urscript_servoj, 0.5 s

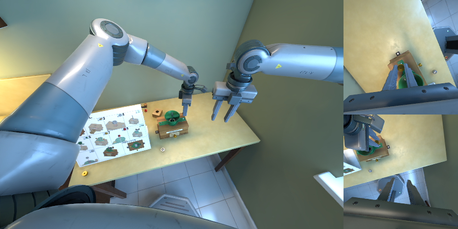R joints 102 37 -92 123 -79 89 -94, 488 -141 321, 0 0 -100, 0 -100 0, 44. L joints 104 8 -126 85 -70 59 160, 640 16 164, 0 0 -100, -100 -5 0, 23. Torso joints 809. Base. Camera 134 12 711, 65 11 -75, 17 -99 0
servoj([1.7822, 0.6523, -1.6013, 2.1484, -1.3855, 1.5585, -1.6473]) # right
rq_move(167) # right
servoj([1.8176, 0.1413, -2.1985, 1.4783, -1.2254, 1.0291, 2.7867]) # left
rq_move(209) # left
set_torso([0.809])
set_base([0.000, 0.000, 0.0000])

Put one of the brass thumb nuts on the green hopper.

servoj([1.7896, 0.1404, -2.2158, 1.4759, -1.2493, 1.0023, 2.7946]) # left
rq_move(228) # left
set_base([0.000, 0.000, 0.0001])
